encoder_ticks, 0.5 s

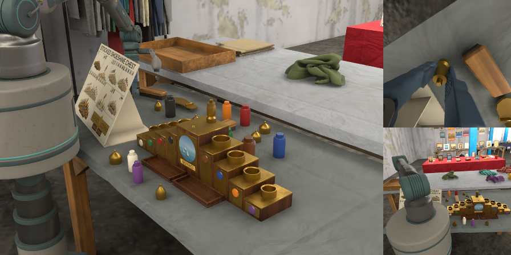R joints -43 75 61 -4 55 166, 506 433 754, -11 -18 -98, 86 -51 -1, 25. Torso joints 252. Base. Camera -52 -1373 1340, 39 84 -38, 90 -43 -3
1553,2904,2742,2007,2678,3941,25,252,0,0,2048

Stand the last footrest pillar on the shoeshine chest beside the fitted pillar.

1589,2809,2861,1998,2653,3913,0,252,0,0,2048
